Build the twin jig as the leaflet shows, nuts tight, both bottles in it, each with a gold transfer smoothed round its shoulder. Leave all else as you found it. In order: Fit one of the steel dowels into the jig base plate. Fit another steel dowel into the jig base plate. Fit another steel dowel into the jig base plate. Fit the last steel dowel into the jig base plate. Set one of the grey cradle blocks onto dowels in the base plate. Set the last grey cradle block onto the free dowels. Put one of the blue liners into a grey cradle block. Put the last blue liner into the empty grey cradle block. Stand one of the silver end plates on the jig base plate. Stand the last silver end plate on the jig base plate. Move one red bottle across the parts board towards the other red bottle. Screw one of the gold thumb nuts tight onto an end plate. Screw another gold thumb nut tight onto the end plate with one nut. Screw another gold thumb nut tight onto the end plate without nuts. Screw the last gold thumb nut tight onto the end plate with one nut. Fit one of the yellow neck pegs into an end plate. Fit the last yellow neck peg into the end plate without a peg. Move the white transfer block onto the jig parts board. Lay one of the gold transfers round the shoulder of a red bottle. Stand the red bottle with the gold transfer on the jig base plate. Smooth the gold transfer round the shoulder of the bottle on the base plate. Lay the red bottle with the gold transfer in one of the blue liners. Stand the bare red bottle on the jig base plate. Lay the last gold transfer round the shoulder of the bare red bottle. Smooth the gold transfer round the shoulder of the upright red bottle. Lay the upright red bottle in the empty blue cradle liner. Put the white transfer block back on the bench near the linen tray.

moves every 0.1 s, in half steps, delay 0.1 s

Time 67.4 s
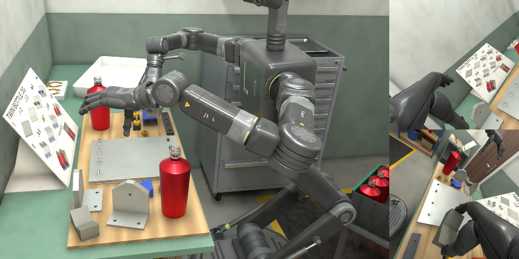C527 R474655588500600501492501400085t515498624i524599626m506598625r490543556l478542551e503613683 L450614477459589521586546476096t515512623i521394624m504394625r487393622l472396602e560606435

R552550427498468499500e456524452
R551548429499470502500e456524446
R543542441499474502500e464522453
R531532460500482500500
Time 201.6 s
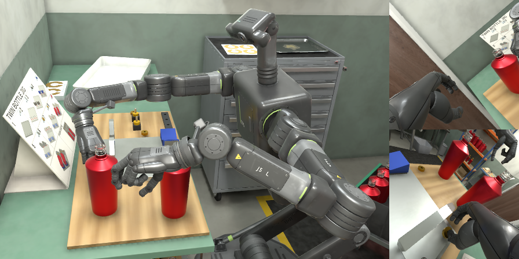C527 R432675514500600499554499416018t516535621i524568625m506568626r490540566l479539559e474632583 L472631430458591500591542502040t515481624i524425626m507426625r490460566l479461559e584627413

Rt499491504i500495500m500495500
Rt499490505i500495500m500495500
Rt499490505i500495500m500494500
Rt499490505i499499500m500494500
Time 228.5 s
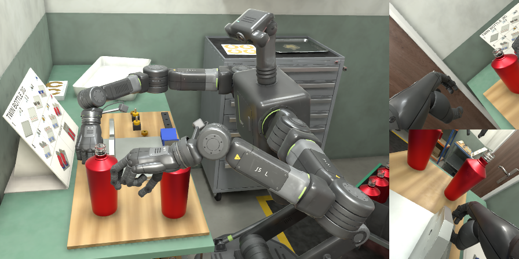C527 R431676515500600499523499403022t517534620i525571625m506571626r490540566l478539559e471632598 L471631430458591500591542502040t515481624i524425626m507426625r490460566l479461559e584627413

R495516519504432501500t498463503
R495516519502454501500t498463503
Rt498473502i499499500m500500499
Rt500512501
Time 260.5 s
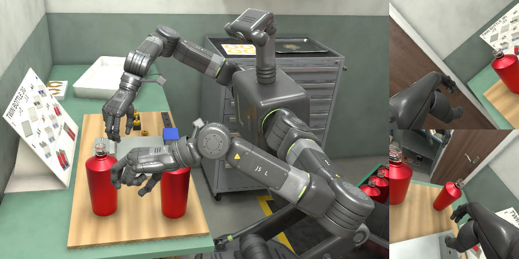C527 R458646515499600499450498414041t515519624i524575625m507574625r490541566l479539560e479596616 L471631430458591500591542502040t515481624i524425626m507426625r490460566l479461559e584627413

R602540484501514498500
R595554484501514498500
R590564486501512498500
R586568486501512498500
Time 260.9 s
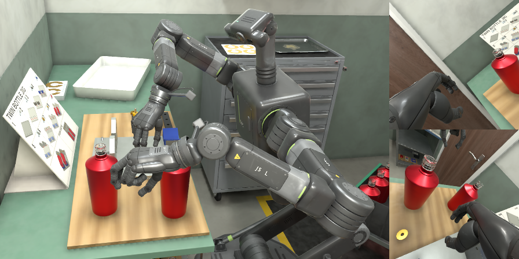C527 R478657512499600500442500419041t515519624i524575625m507574625r490541566l479539560e480591609 L471631430458591500591542502040t515481624i524425626m507426625r490460566l479461559e584627413

R585568488499512497500
R586568486499512497500e498506429
R579562488500512500500e500510423
R554550492500508500500
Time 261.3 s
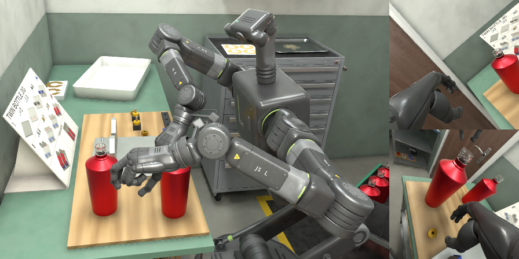C527 R495672509500600500435500424041t515519624i524575625m507574625r490541566l479539560e480593595 L471631430458591500591542502040t515481624i524425626m507426625r490460566l479461559e584627413

R531540496
R510522502
R505510504500502500500
hold
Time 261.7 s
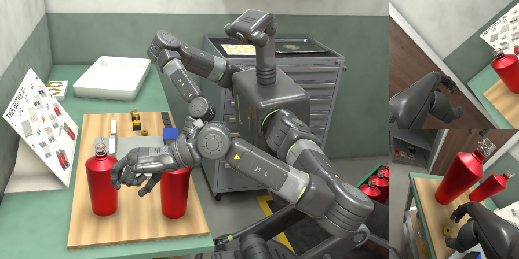C527 R499678508500600500434500425041t515519624i524575625m507574625r490541566l479539560e479597590 L471631430458591500591542502040t515481624i524425626m507426625r490460566l479461559e584627413

hold
R502498501
hold
hold
R501512504
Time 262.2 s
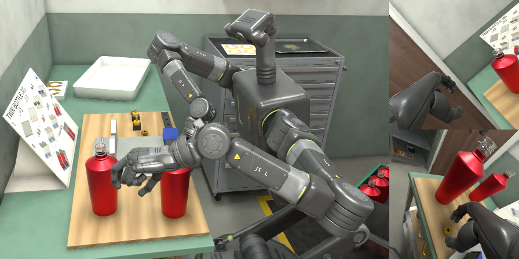C527 R499678508500600500434500425041t515519624i524575625m507574625r490541566l479539560e479597590 L471631430458591500591542502040t515481624i524425626m507426625r490460566l479461559e584627413

R501524504
R501528504
R501522503
R501512503
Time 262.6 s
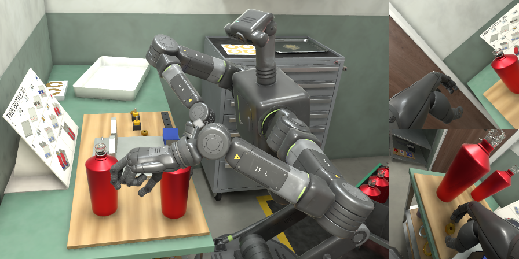C527 R499683509500600500434500425041t515519624i524575625m507574625r490541566l479539560e477601589 L471631430458591500591542502040t515481624i524425626m507426625r490460566l479461559e584627413

hold
hold
Rt500503500i500497500m500497500
Rt500505500i500495500m500495500
Ri500495500m500495500
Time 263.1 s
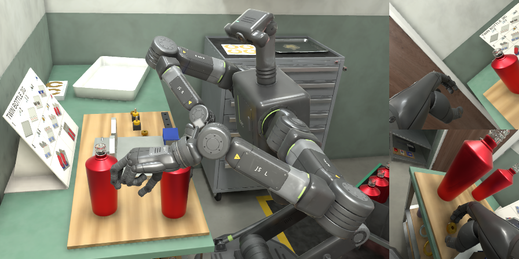C527 R499684509500600500434500425036t515521624i524572625m507572625r490541566l479539560e477602589 L471631430458591500591542502040t515481624i524425626m507426625r490460566l479461559e584627413

Rt500505500i500495500m500495500
Rt500504500i500495500m500495500
Rt500504500i500495500m500495500
Rt500505500i500495500m500495500
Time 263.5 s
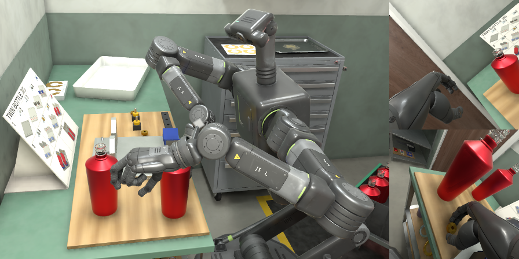C527 R499684509500600500434500425025t515526625i524566626m507565625r490541566l479539560e477601589 L471631430458591500591542502040t515481624i524425626m507426625r490460566l479461559e584627413

Rt500502500i500494500m500495500
Rt500505499i500498499m500498499
Rt501513496i499495498m499495497r500500498l500500498
Rt502522493i498492497m499492496r500500497l501500497
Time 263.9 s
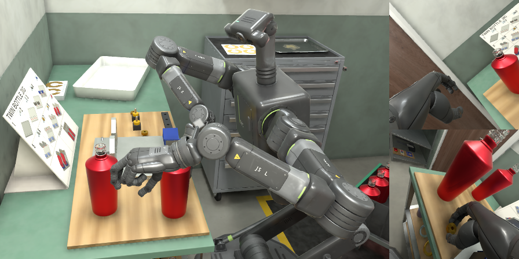C527 R499684509500600500434500425022t515527625i524564625m507564625r490541566l479539559e477601589 L471631430458591500591542502040t515481624i524425626m507426625r490460566l479461559e584627413

Rt502522493i498490497m499491496r500500497
Ri498489496m500490496r500500497l501501497
Rr500500497
Rr500500497l500500498
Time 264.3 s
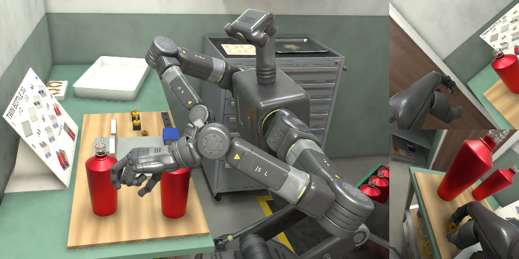C527 R499684509500600500434500425020t516529624i523564625m506563625r490541561l479540555e477602589 L471631430458591500591542502040t515481624i524425626m507426625r490460566l479461559e584627413

Rt501521493i499489497r500500497l500500498
hold
R499494502r500501497l500501498
R494478504500498500500e507478509
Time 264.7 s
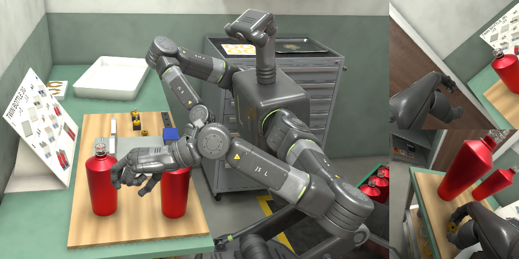C527 R499684509500600500434500425020t515529624i524563625m506563625r490541558l479540553e477601589 L471631430458591500591542502040t515481624i524425626m507426625r490460566l479461559e584627413

R487458508500494500500
R467442516500486500500r499501499l500501499
R446432525500480500500
R431428530500478500500
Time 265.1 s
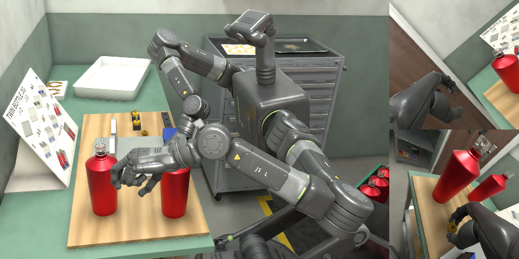C527 R492673511500600500441500420020t515529624i524563625m506563625r490542557l478541552e479595600 L471631430458591500591542502040t515481624i524425626m507426625r490460566l479461559e584627413

R431426530500476500500r500501499e514472584
R430424530500474500500
R430424530499474502500
R429426532499474502500
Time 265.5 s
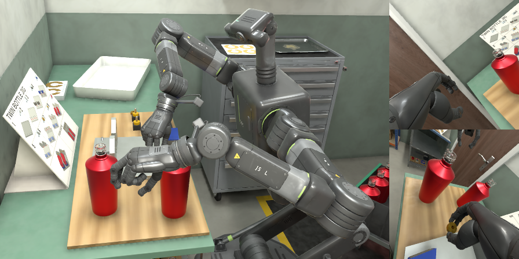C527 R477657517500600500456500410020t515529624i524563625m506563625r490543556l478542551e481591617 L471631430458591500591542502040t515481624i524425626m507426625r490460566l479461559e584627413

R429428532500474500500
R424440534500472500500
R416454538500470500500
R408474541500470500500
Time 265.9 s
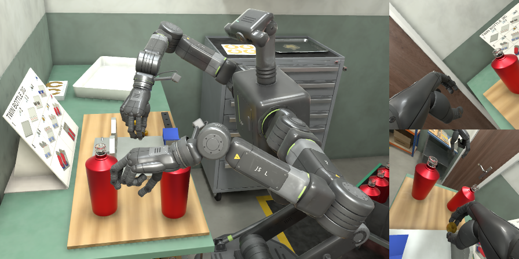C527 R460645524501600500474500403020t515529624i524563625m506563625r490543556l478542551e480598625 L471631430458591500591542502040t515481624i524425626m507426625r490460566l479461559e584627413

R406490542499472502500e483544500
R404498542501470503500e484540490
R405500540501470503500e482538474
R412516538500470500500e481540465
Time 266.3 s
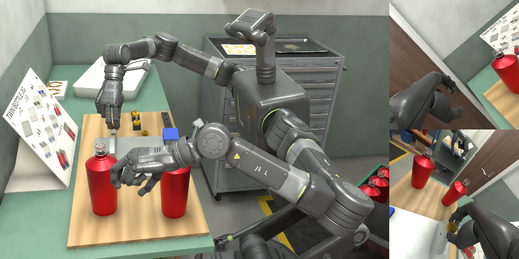C527 R440644532501600500495500400020t515529624i524563625m506563625r490543556l478542551e476608623 L471631430458591500591542502040t515481624i524425626m507426625r490460566l479461559e584627413

R421536535499474502500
R449564522499480502500
R479590511501486503500
R496594505501490503500e492546497
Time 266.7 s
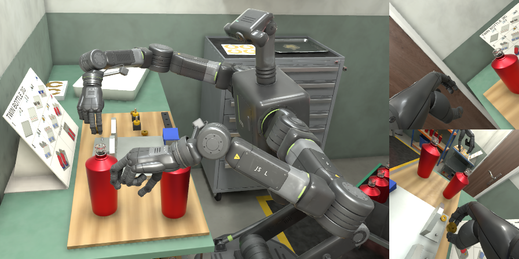C527 R428657537501600500511500401020t515529624i524563625m506563625r490543556l478542551e473618618 L471631430458591500591542502040t515481624i524425626m507426625r490460566l479461559e584627413

R501582504499492502500e496540501
R501560503e496530499
R501542503
R502522501500500500500
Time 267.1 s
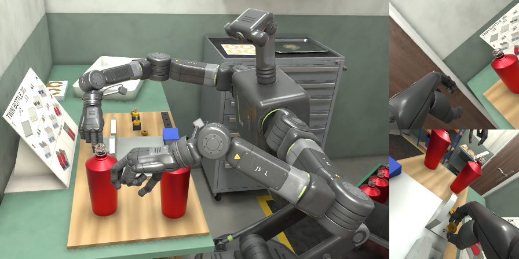C527 R428672537500600500515500401020t515529624i524563625m506563625r490543556l478542551e472625619 L471631430458591500591542502040t515481624i524425626m507426625r490460566l479461559e584627413

R502508501
R502500501
hold
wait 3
R503504503
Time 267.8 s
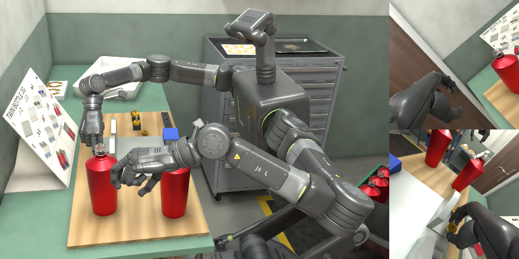C527 R428673537500600500515500401020t515529624i524563625m506563625r490543556l478542551e472626618 L471631430458591500591542502040t515481624i524425626m507426625r490460566l479461559e584627413

R505510504
R505512504
R503508503
R501504503
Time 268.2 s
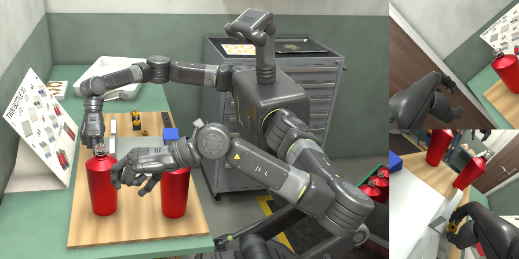C527 R428676537500600500515500401020t515529624i524563625m506563625r490543556l478542551e472627619 L471631430458591500591542502040t515481624i524425626m507426625r490460566l479461559e584627413

hold
Ri497488496
hold
hold
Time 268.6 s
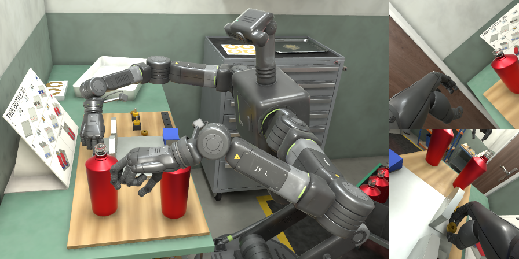C527 R428676537500600500515500401020t515529624i523564625m506563625r490543556l478542551e472627619 L471631430458591500591542502040t515481624i524425626m507426625r490460566l479461559e584627413

R501500503
R501504503
hold
hold
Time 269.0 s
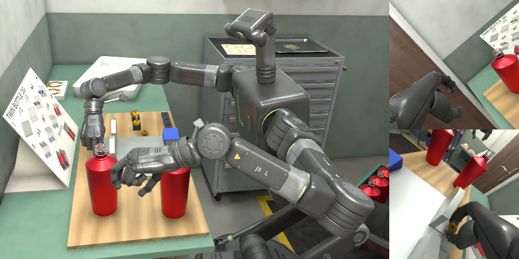C527 R428677537500600500515500401020t515529624i523564625m506563625r490543556l478542551e472628619 L471631430458591500591542502040t515481624i524425626m507426625r490460566l479461559e584627413

hold
R517498519t501510497i499494498m500495498
R521498531t500499500i500499500m500499500
R482498525i500501500m500498499
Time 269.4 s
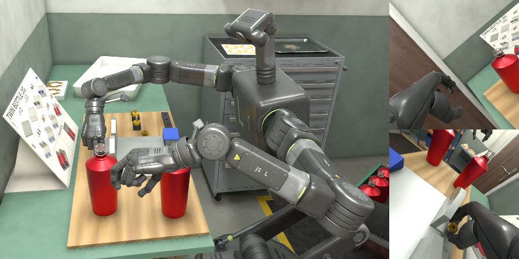C527 R430676539500600499515499401020t515532623i523564625m506570627r490543556l478542551e473628623 L471632430458591500591542502040t515481624i524425626m507426625r490460566l479461559e584627413

R436498507t501495501i500502500m500495498
R439500480t500496500i499500499m500493497e488500423
R482502462t500496500i498493498m500500499e494494447
R544498471i500500499m500503500r500499502l500499502e500490511
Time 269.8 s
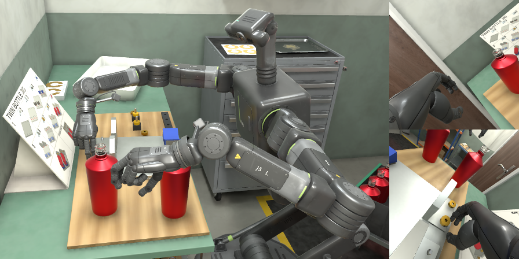C527 R422677535501600500514500401026t515526624i523567625m507566625r490543556l478542551e471628612 L471631430458591500591542502040t515481624i524425626m507426625r490460566l479461559e584627413

R583496500i500502500r500497503l500498504e510488565
R561496537r500498506l500499503
R519496547
R455498530l501500502
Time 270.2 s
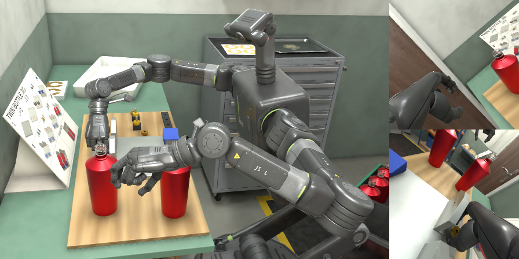C527 R432676540500600500515500401032t515524624i523569625m507572626r490540562l478540555e473627624 L472631430457591500590543502040t515481624i524425626m507426625r490460566l479461559e584627413

R418502502r500500502
R435504474m499491498r500500502
R485502460i499493499m499497499r500500502l500500502
R546496472i500498500e502486513
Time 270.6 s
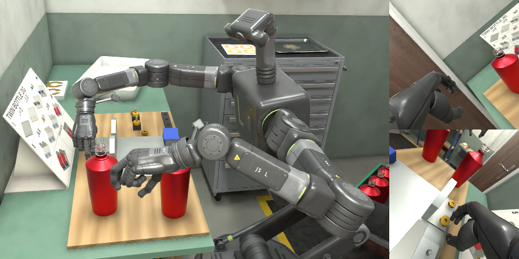C527 R422677535501600500515500401030t515524624i523570625m506568625r490540564l479540557e471629611 L471632430458591500591542502040t515481624i524425626m507426625r490460566l479461559e584627413

R582494504m500501500r500500502l500500502
R561496537
R519498547t506505500
R455498530l500499501
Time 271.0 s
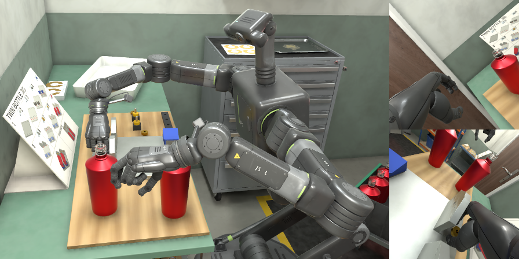C527 R432676540500600500515500401032t515524624i524569625m507572625r490540566l478540559e473627624 L472631430457591500590543502040t515481624i524425626m507426625r490460566l479461559e584627413

R419502500t500501500m500497500
R437502473t499500500m499491499e486502421
R485502460l501500500e495494449
R546496474m500499500e502490511
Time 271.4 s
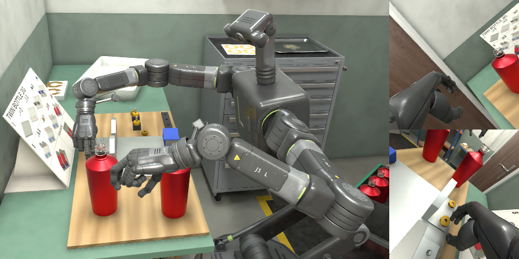C527 R422677535501600500515500401029t515525624i524569625m506568625r490540566l478539560e471628612 L471632430458591500591542502040t515481624i524425626m507426625r490460566l479461559e584627413

R582496504m500501500e511490564
R561496537t501500500
R517498547
R453498530
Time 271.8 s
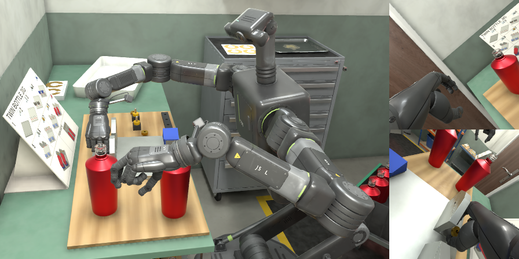C527 R432676540500600500515500401032t515524624i524569625m507572626r490540566l479539559e473627624 L472631430458591500591542502040t515481624i524425626m507426625r490460566l479461559e584627413

R417502500
R436504472m499491498
R485502460m500497499e494496451
R546496474e503486516
